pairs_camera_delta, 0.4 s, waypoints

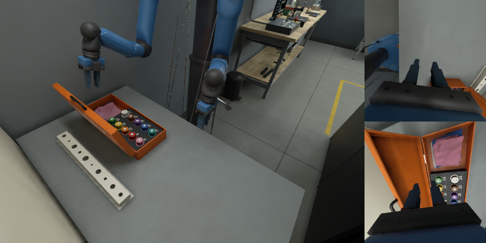R -412 -170 809, -22 84 50, 60 -28 75, 29. L 94 10 808, -13 79 60, -62 41 -67, 32. Base. Camera 701, 4 -73 -69

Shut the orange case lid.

R: position x=+12 y=+8 z=-57 rotation rx=-2.9 ry=-1.8 rz=+1.8 grip=-4 | L: position x=+0 y=+0 z=+0 | base forward=+0 left=+0 turn_left=+0.0
